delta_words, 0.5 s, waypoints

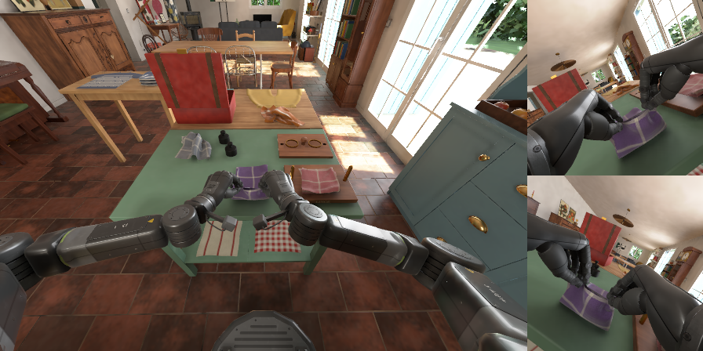R -2 434 378, -36 76 54, -14 -61 78, 0, tips 14 43 124, 22 49 125, 3 48 125, -13 47 122, -27 49 110. L -83 435 377, 35 76 55, -12 62 -78, 0, tips 15 -41 125, 22 -53 126, 4 -49 126, -13 -47 122, -28 -49 109. Base. Head 0 40. Camera 528, 0 71 70, 100 0 0

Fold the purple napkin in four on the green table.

R left 1 up 14 away 69 tipnear 21 ccw 1t503518492i498489495m501495498l500500500 L left 2 up 13 away 69 tipnear 22 ccw 1t502480492i498512495m501507496l500500500 B500500500
